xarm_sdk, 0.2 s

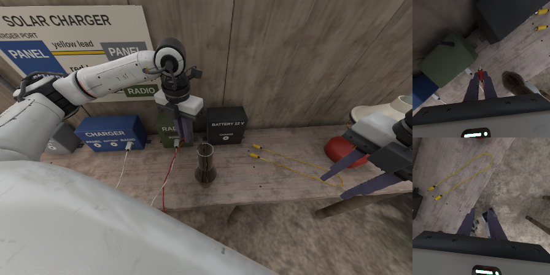R 381 -201 177, 0 0 -100, -63 -78 0, 37. L 403 229 124, 0 1 -100, -4 -100 -1, 14. Base. Camera 141 31 494, 60 26 -76, 40 -92 0
right.set_servo_cartesian([380.8, -200.7, 176.8, 179.7, -0.1, -39.1])
right.set_gripper_position(246)
left.set_servo_cartesian([402.7, 228.7, 124.1, -179.6, -0.1, -2.5])
left.set_gripper_position(90)
base.move(0.0, 0.0, 0.0)

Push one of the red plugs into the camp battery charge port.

right.set_servo_cartesian([380.9, -200.8, 177.1, 179.8, 0.0, -39.1])
left.set_servo_cartesian([429.9, 181.7, 131.5, -180.1, -0.3, -8.1])
left.set_gripper_position(3)
base.move(0.1, 0.0, 0.0)
